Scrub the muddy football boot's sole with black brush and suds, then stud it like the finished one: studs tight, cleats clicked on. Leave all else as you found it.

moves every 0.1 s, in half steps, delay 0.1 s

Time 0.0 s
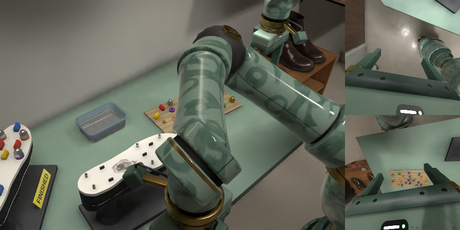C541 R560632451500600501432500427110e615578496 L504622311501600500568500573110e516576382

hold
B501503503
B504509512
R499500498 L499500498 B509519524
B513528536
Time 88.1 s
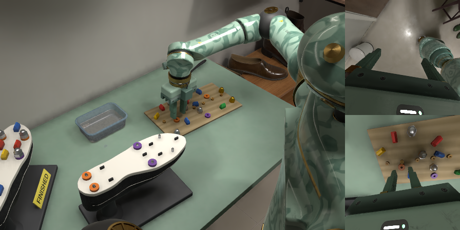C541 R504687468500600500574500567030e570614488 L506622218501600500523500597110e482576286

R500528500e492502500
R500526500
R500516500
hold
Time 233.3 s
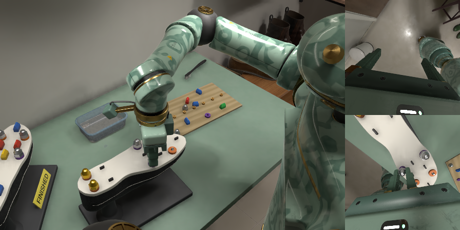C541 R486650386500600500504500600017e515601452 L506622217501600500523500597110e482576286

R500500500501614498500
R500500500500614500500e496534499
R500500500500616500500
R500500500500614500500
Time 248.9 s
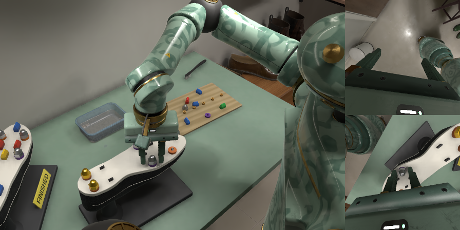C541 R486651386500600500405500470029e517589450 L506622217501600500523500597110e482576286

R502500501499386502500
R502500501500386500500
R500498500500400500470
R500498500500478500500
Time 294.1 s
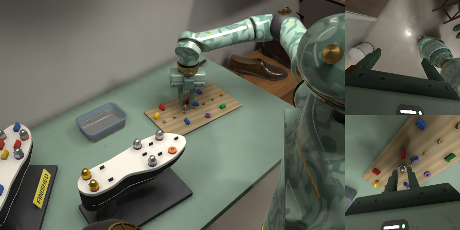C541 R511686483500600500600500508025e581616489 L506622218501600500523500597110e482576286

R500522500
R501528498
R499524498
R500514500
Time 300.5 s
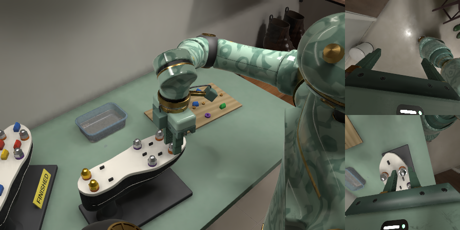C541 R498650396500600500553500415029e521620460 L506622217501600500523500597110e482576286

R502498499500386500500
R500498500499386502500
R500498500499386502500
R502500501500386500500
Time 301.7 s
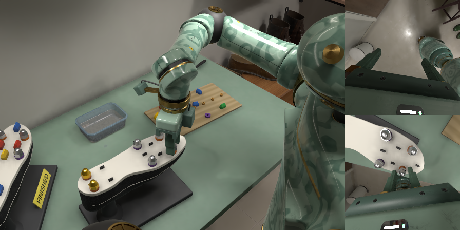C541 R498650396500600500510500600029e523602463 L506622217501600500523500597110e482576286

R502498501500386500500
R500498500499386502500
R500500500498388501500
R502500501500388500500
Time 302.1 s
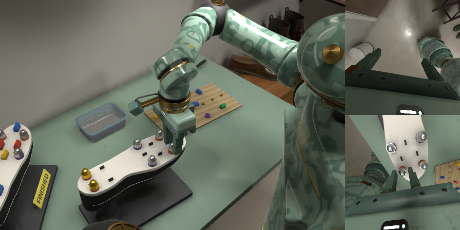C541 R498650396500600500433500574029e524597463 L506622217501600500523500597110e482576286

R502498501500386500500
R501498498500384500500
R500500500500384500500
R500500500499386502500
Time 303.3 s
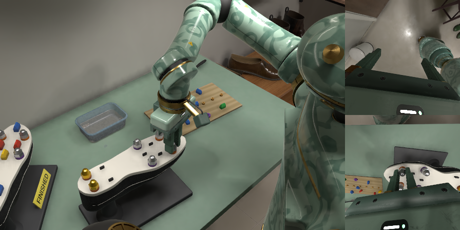C541 R498650396500600500428500431017e526590462 L506622217501600500523500597110e482576286

R502498501500616500500
R502498501500614500500
R502498501501614498500
R502498501501614498500
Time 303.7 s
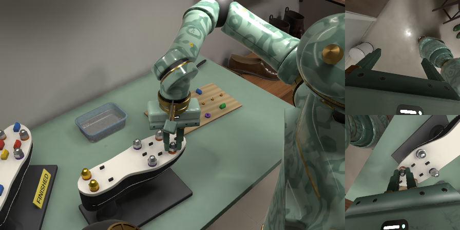C541 R498650396500600500400500507017e525594463 L506622217501600500523500597110e482576286

R502498501500614500500
R502498501500614500500
R502498501501616498500
R502498501501616498500e494530500
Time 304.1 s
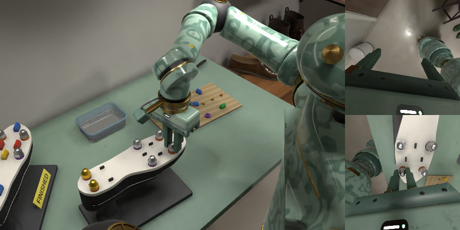C541 R498650396500600500438500579017e524598463 L506622217501600500523500597110e482576286

R502498501501616498500
R502498501500614500500
R502498501500614500500
R502498501501614498500
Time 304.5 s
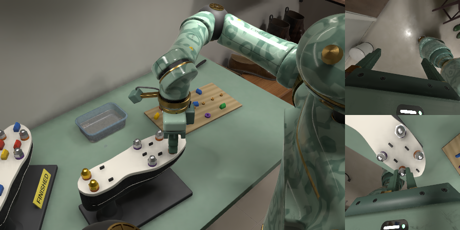C541 R498651396500600500517500598017e523604463 L506622217501600500523500597110e482576286

R502498501501614498500
R502498501501614498500
R502498501500614500500
R502498501500614500500
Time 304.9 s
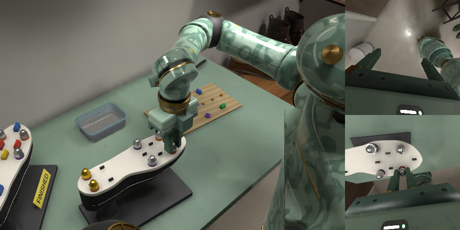C541 R498651396500600500585500553017e522609462 L506622217501600500523500597110e482576286

R502498501501614498500
R502498501501614498500
R502498501499614498500
R502498501498612499500
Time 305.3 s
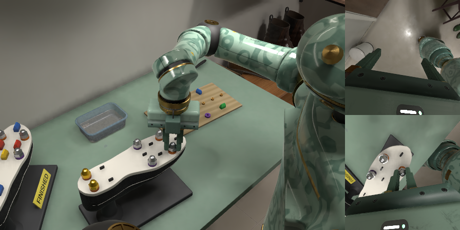C541 R498651396500600500596500473017e521615461 L506622217501600500523500597110e482576286

R502498501500598500500e496532491
R502498501501578498512
R502498501500544500500
hold
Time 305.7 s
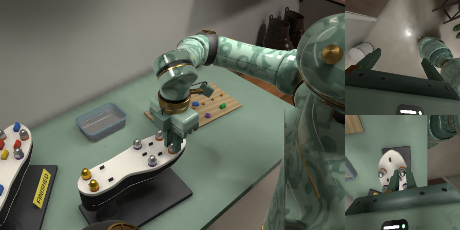C541 R498650396500600500561500420030e521620460 L506622217501600500523500597110e482576286

R500500500500502500500
hold
hold
hold
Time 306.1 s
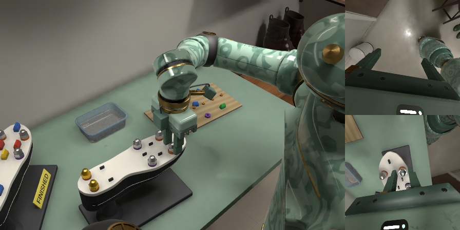C541 R498651396500600500558500419029e521620460 L506622217501600500523500597110e482576286

R502500499500452500500
R502500499500406500500
R502498499500386500500
R502498501499386502500
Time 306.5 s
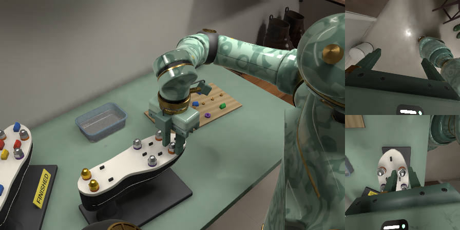C541 R498651396500600500587500451029e521615461 L506622217501600500523500597110e482576286

R502498501499386502500
R502500501500386500500
R500500500500386500500
R500498500500386500500
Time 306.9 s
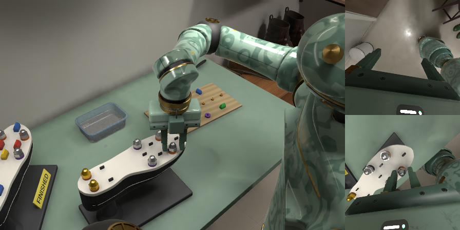C541 R498651396500600500595500531029e522609462 L506622217501600500523500597110e482576286

R500498500499386502500
R502498501499386502500
R502498501500386500500
R502498501500386500500
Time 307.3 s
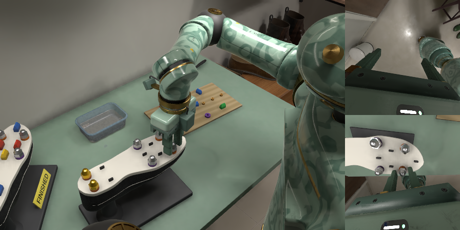C541 R498651396500600500541500591029e523603463 L506622217501600500523500597110e482576286

R500500500500384500500
R500500500499386502500
R500498500498386501500
R502498501498386499500
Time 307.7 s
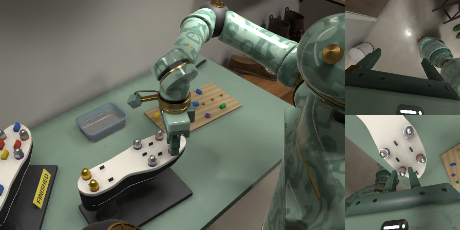C541 R498651396500600500460500592029e524598463 L506622217501600500523500597110e482576286

R502498501500386500500
R500500500499384502500
R500500500499386502500
R502498501500386500500
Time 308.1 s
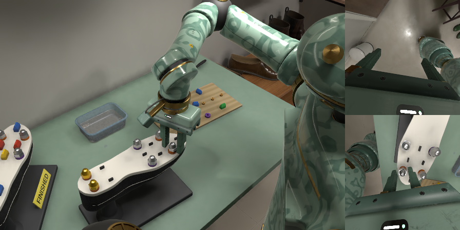C541 R498651396500600500405500531029e525593463 L506622217501600500523500597110e482576286

R502498501500386500500
R500498500499388502500
R500500500499386502500
R502498501500386500500
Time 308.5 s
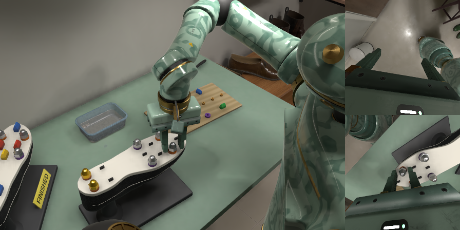C541 R498651396500600500413500451029e526590462 L506622217501600500523500597110e482576286

R502500501500386500500
R500498500500402500470
R500500500500478500500
R502500501500562500500
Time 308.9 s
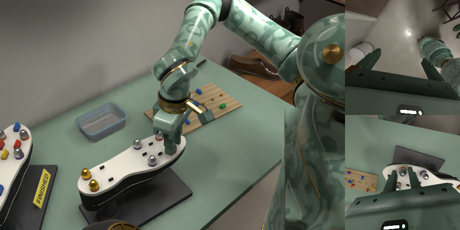C541 R498651396500600500466500406018e526588462 L506622217501600500523500597110e482576286

R502500501500606500500
R502500501501616498500
R502500501501616498500
R502500501500616500500
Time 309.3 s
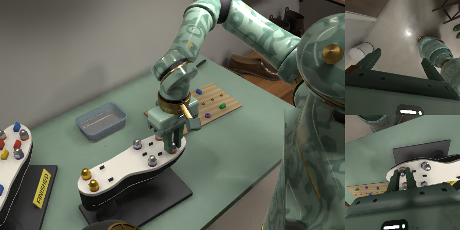C541 R498651396500600500412500453017e525591462 L506622217501600500523500597110e482576286

R502500501500614500500
R502500501501614498500
R502500499501614498500
R502500499501614498500e495524503
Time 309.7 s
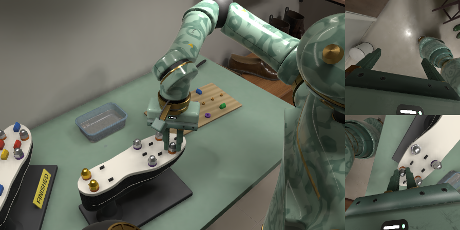C541 R498651396500600500406500534017e525594463 L506622217501600500523500597110e482576286

R502500499500614500500
R502498501500614500500
R502498501501614498500
R502498501501614498500
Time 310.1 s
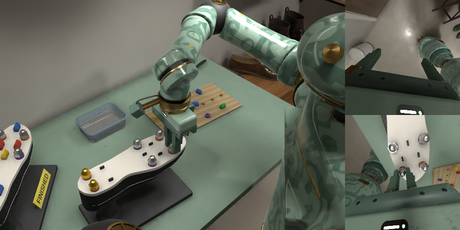C541 R498651396500600500462500592017e524599463 L506622217501600500523500597110e482576286

R502498499500616500500
R502498499500616500500
R502498499498614499500e495532497
R502498499498614499500
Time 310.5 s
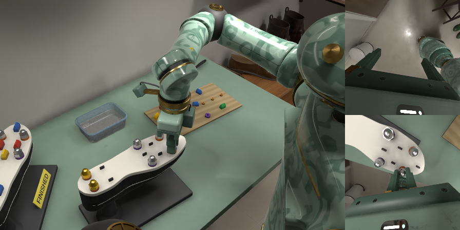C541 R498651396500600500543500590017e523605463 L506622218501600500523500597110e482576286

R502498499499614498500
R502498499501614498500
R502498499501614498500
R502498499500614500500
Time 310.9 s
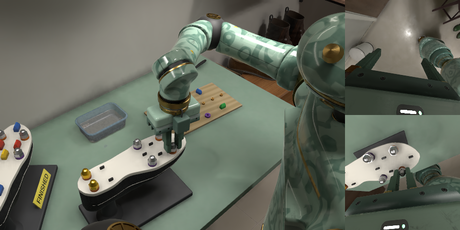C541 R498651396500600500596500529017e522610462 L506622218501600500523500597110e482576286

R502498499498614499500
R502498499498614499500
R502498499499612498500
R502498499499602498512
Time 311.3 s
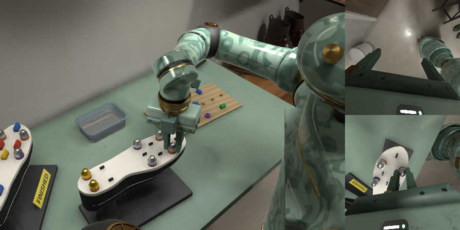C541 R498651396500600500586501449017e521616461 L506622218501600500523500597110e482576286

R502498499501564498500
R502500501500526500500
hold
hold
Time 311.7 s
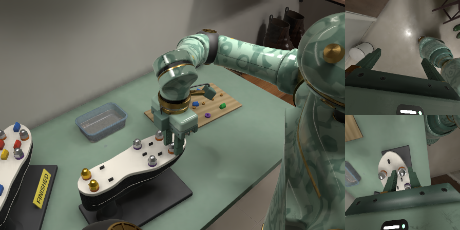C541 R498651396500600500559500419029e521619460 L506622217501600500523500597110e482576286

hold
hold
R501498498500452500500e499494502
R501498498500406500500
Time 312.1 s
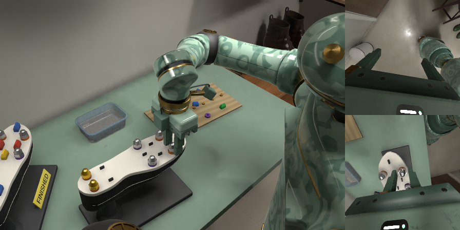C541 R498651396500600500562500422029e521618460 L506622217501600500523500597110e482576286

R500498500500388500500
R500498500499386502500
R500498500499384502500
R502500501500384500500
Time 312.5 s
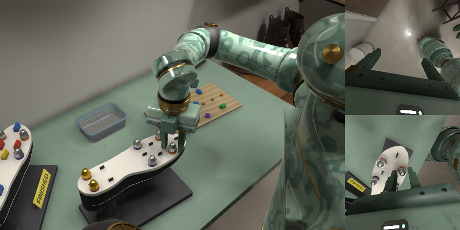C541 R498651396500600500600500492029e522612462 L506622217501600500523500597110e482576286

R502500501500386500500
R500498500499386502500
R500498500499386502500
R502498501499386502500
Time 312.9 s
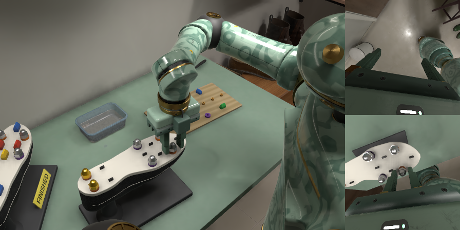C541 R498651396500600500573500568029e523605463 L506622217501600500523500597110e482576286

R502498501500386500500
R500500500500386500500
R500500500499384502500
R500498500499386502500
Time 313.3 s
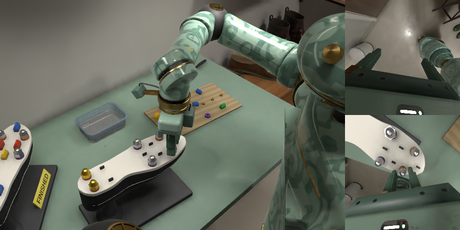C541 R498651396500600500499500600029e523600463 L506622217501600500523500597110e482576286

R502498501500386500500
R502500501500386500500
R500498500500386500500
R500498500498388501500
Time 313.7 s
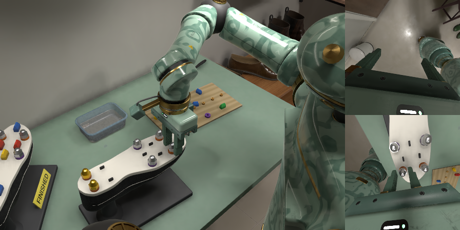C541 R498651396500600500425500566029e524595463 L506622217501600500523500597110e482576286

R502500501498386501500
R502500501500384500500
R502498501502386501500
R500498500499386502500
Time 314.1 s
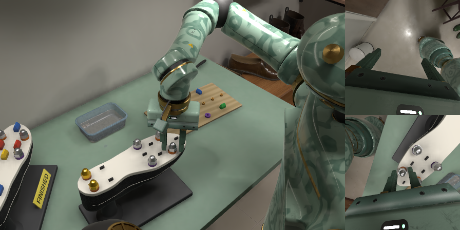C541 R498651396500600500401500489029e525591462 L506622218501600500523500597110e482576286

R500498500500386500500
R500500500500386500500
R500500500500386500500
R502498501500402500470
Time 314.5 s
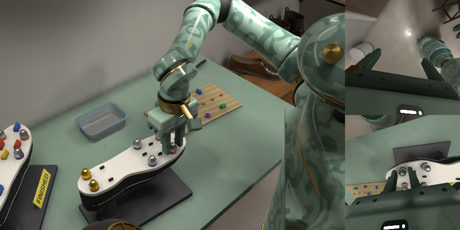C541 R498651396500600500441500419029e526588462 L506622217501600500523500597110e482576286

R502498501500478500500
R502498501500562500500
R500500500500606500500
R500500500500614500500
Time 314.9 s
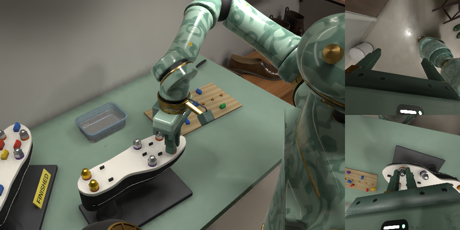C541 R498651396500600500440500420017e526589462 L506622217501600500523500597110e482576286

R500498500500616500500
R500498500500616500500
R501498498500616500500
R501498498500614500500
